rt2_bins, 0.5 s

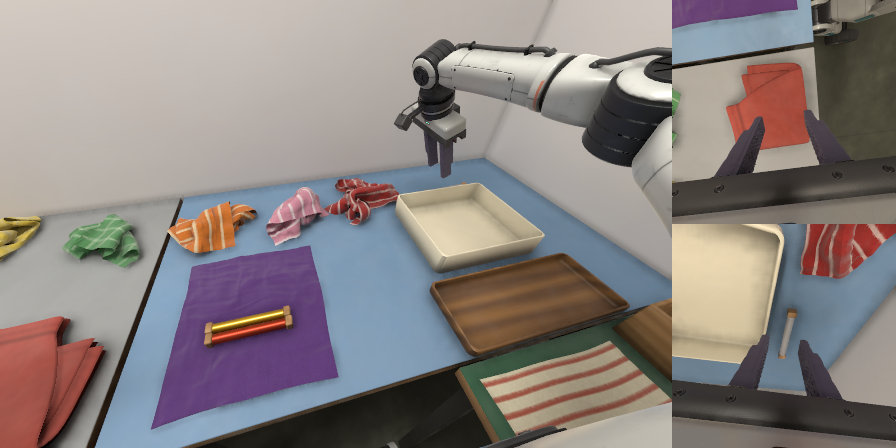R 637 -434 112, 12 -41 -91, 99 9 9, 44. L 331 389 169, 0 0 -100, -100 1 0, 60. Base. Head -15 42. Camera 151 -22 426, 72 -19 -67, -26 -97 0

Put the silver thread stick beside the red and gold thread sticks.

0 147 100 104 126 128 128 167 128 128 128 128 128 128 135 128 128 128 128 128
